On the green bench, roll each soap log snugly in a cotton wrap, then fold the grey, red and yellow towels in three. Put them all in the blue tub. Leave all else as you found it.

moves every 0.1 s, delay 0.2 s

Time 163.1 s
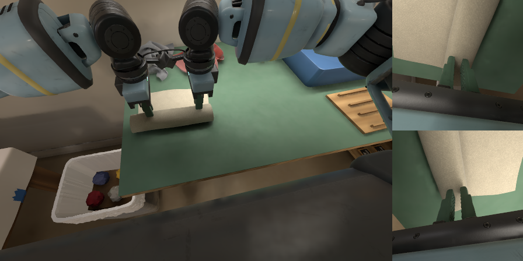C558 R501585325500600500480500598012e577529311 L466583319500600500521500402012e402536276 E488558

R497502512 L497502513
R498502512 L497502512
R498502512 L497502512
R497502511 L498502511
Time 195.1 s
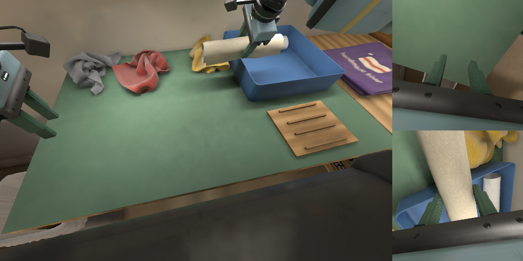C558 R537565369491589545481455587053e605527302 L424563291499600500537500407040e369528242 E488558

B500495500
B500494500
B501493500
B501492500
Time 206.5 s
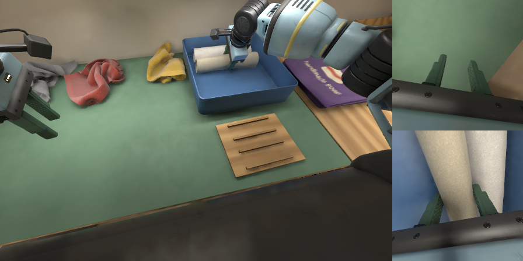C558 R532593392490589544481455587053e588540309 L424564291499600500537500407040e369528242 E488558

R500501500
hold
hold
R500499500
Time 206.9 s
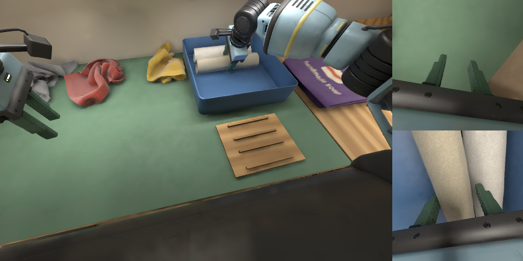C558 R532593392490589544481455587063e588540309 L424564291499600500537500407040e369528242 E488558

hold
hold
hold
hold
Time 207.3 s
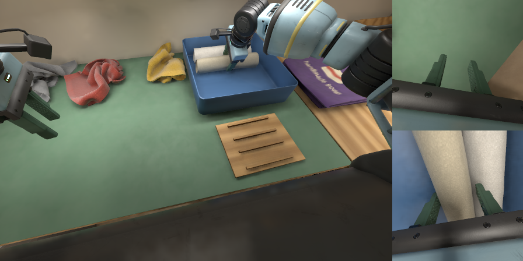C558 R532592392490589544481455587063e588540309 L424564291499600500537500407040e369528242 E488558

R500499500500500500507
R500497499
R501494498
R501490497
R501486495
R501484493
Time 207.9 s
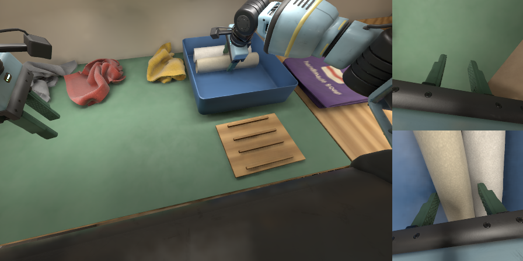C558 R532591391491589544481455587070e589539309 L424564291499600500537500407040e369528242 E488558

R502482490
R503479487499501500500
R503478483497502500500
R503478478495502500500
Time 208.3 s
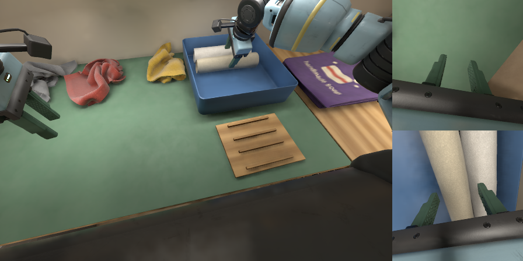C558 R533583387491589544481455587070e593536308 L424564291499600500537500407040e369528242 E488558

R504478474494502500500
R505479472494503500500e512486494
R505482470494503500500e512487494
R504485468494503500500e513490493
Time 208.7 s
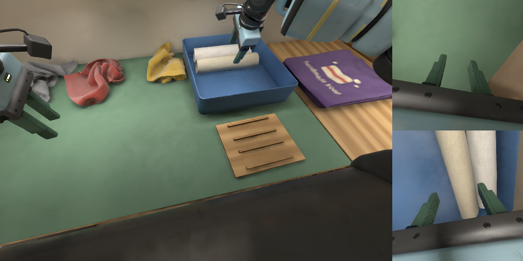C558 R534574377492592539485461591070e598531306 L424564291499600500537500407040e369528242 E488558

R504487467494503500500
R505489466494505500500
R505493465493507500500
R504494464492509500500
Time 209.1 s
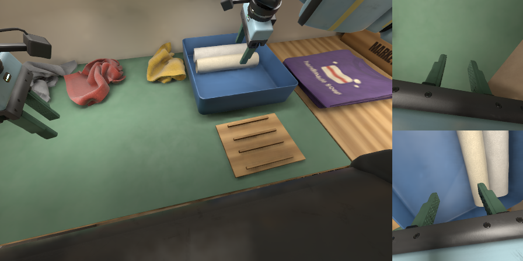C558 R536567364494595532489468594070e604527303 L424564291499600500537500407040e369528242 E488558

R503494464492509500500
R502495464493509500500e507495495
R502496464493509500500e507495495
R501496464493509500500e507496495
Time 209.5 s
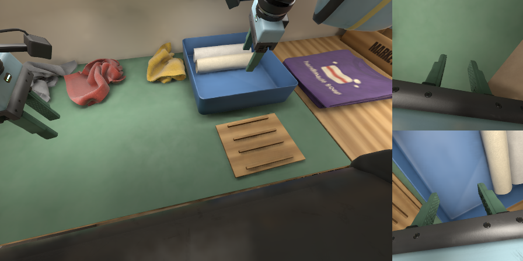C558 R538564348497597522502478598070e608526300 L424564291499600500537500407040e369528242 E488558

R501496464493509500500e505496496
R500497464493509500500e505496496
R500498465493508500500
R500499468493508500500
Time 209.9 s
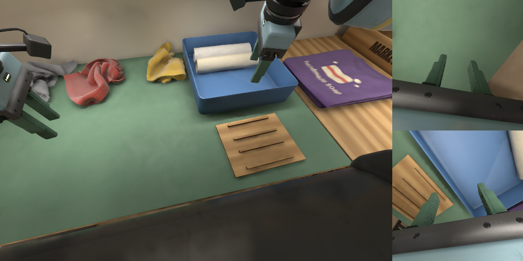C558 R539562332500599513515487598070e610524298 L424564291499600500537500407040e369528242 E488558

R499499472494507500500
R499499475495505501500
R499500478496505501500
R500500482497504500500
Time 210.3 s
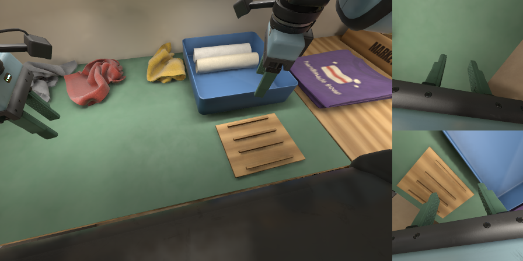C558 R539562319500600504526496596070e612524297 L424564291499600500537500407040e369528242 E488558

R500500487498503500500
hold
R500500499499500500500
hold
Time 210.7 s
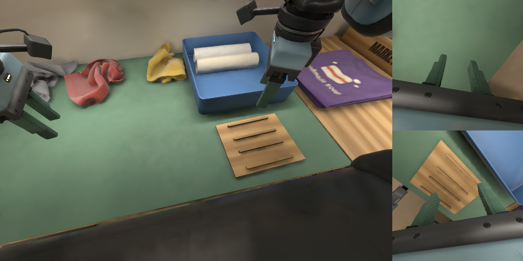C558 R539562312500600501531499595070e613524296 L424564291499600500537500407040e369528242 E488558

hold
hold
B500503500
B499508500
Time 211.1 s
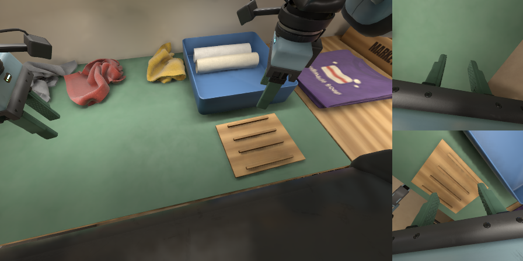C558 R539562312500600500531500595070e613524296 L424564291499600500537500407040e369528242 E488558

B499513500
R498499499 B499518500
B499522500
B498525500
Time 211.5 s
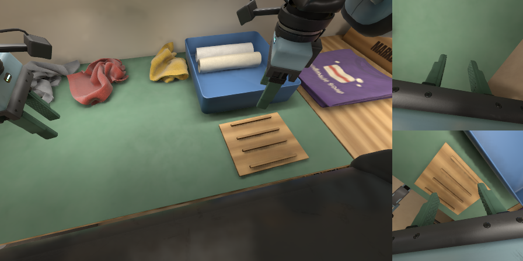C558 R539562312500600500531500595070e613524296 L424564291499600500537500407040e369528242 E488558

B498528500
B498531500
B498534500
B498535500
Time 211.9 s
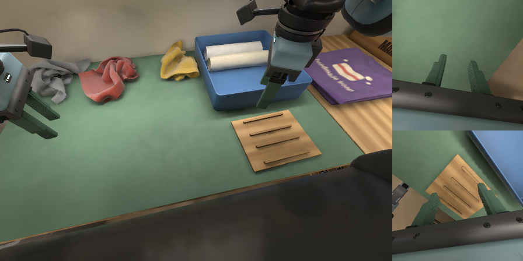C558 R539562312500600500531500595070e612524296 L424564291499600500537500407040e369528242 E488558

B498536500
B497537499
B497537499
B498536500
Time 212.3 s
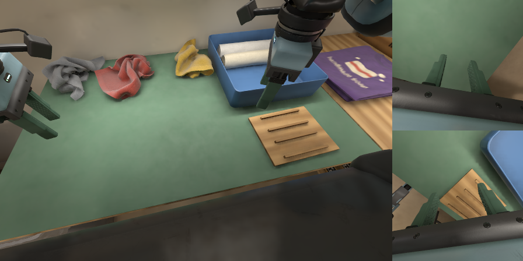C558 R539562312500600500531500595070e613524296 L424564291499600500537500407040e369528242 E488558

B498536500
B498534500
B498531500
B498528500
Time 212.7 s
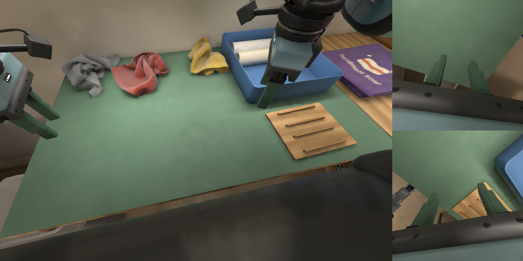C558 R539562312500600500531500595070e613524296 L424564291499600500537500407040e369528242 E488558

B498526500
B498523500
B499518500
B499514500
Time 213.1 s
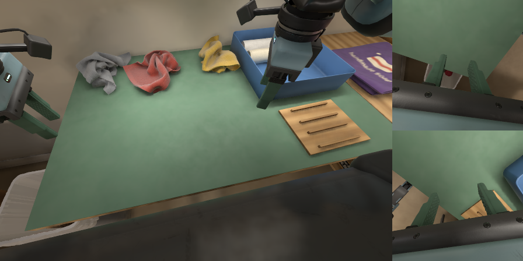C558 R539561312500600500531500595070e613524296 L424564291499600500537500407040e369528242 E488558

B499509500
B500504500
hold
hold
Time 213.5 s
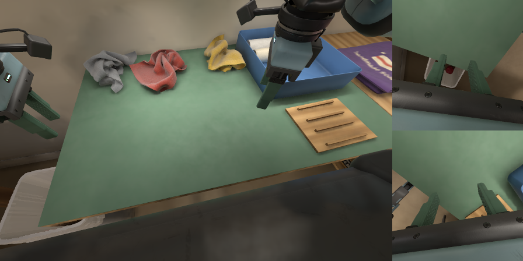C558 R539561312500600500531500595070e613524297 L424564291499600500537500407040e369528242 E488558

hold
hold
hold
hold
